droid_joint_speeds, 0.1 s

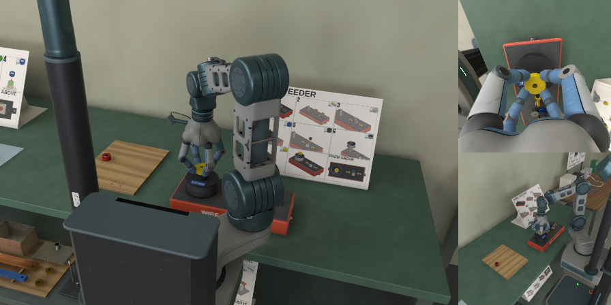R joints 38 -80 -5 124 0 60 93, 399 86 131, 0 0 -100, 64 -77 0, 33, tips 0 -25 157, 26 0 157, 0 27 157, -26 0 157. Torso joints 575. Base. Camera -602 -228 816, 83 19 -52, 25 -97 5

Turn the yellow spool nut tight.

[-0.12, 0.14, -0.08, 0.08, -0.01, 0.00, 2.02, 0.89, 0.000, 0.000, 0.000, 0.000, 0.000, 0.000, 0.000, 0.000, 0.000, 0.000, 0.000, 0.000, 0.000, 0.000, 0.000, 0.00]
